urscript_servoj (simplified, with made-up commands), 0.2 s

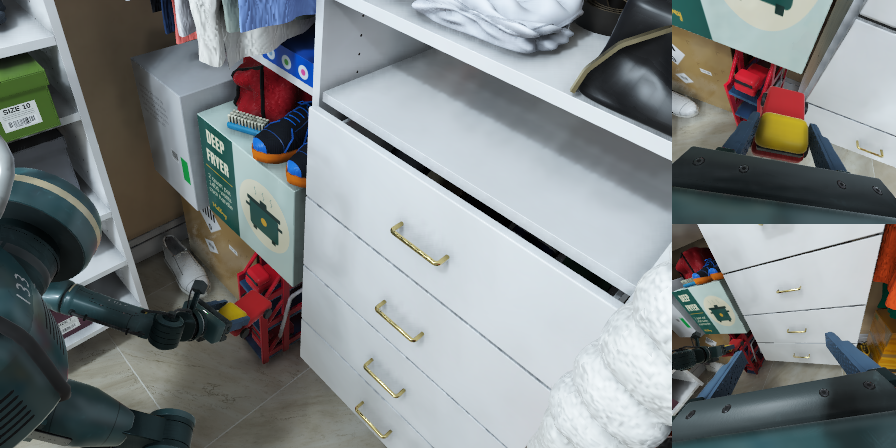R joints 3 25 -14 122 -107 53 -42, 425 -58 731, 43 86 -25, 89 -45 0, 110. L joints -37 15 -2 113 -47 -59 88, 273 415 495, 49 67 -56, 82 -58 2, 66. Torso joints 181. Camera 481 -312 1508, 2 72 -69, 100 4 7
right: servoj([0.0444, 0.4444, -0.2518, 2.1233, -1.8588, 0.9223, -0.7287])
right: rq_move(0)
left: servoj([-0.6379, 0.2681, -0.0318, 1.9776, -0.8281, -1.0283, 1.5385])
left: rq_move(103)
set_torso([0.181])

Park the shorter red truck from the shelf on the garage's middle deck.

left: servoj([-0.7044, 0.3313, 0.0040, 1.8367, -0.8709, -0.8421, 1.7052])
left: rq_move(128)
